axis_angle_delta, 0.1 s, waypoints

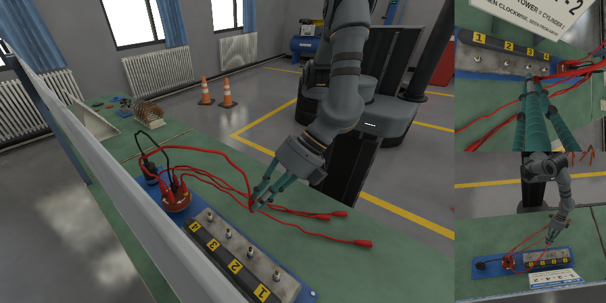R 639 -1 185, 51 -34 -79, 65 -46 61, 19. Base. Camera 938 231 619, -55 -61 -57, -71 70 -7

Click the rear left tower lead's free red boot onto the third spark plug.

position: 2.1 -2.0 -1.0; rotation: -0.57 -0.80 0.21 9.9; gripper: 0.0
base: 0.0 0.1 0.0
